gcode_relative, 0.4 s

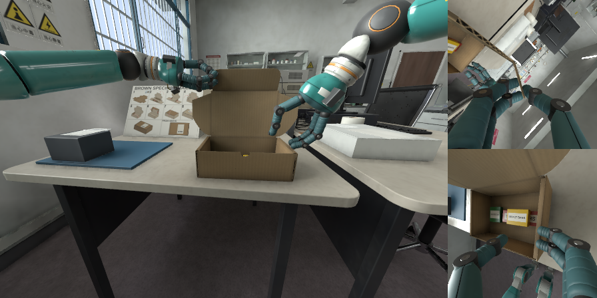R 559 -96 103, 19 50 -84, 16 -86 -48, 47, tips 0 -33 146, 12 33 147, -12 30 145. L 660 101 256, 24 -97 -9, 64 8 76, 0, tips 0 7 145, 12 -11 147, -12 -5 145. Base. Head 7 18. Camera 184 11 188, 94 11 -31, 12 -99 0

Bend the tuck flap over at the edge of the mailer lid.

T1 G91 G1 X0.0 Y0.0 Z0.0 A0.0 B0.0 C0.0 S66.7
T2 G91 G1 X-13.5 Y-0.8 Z-17.6 A4.3 B-28.3 C-1.9 S0.0
T2 M100 (index) 0.0 0.9 -1.6
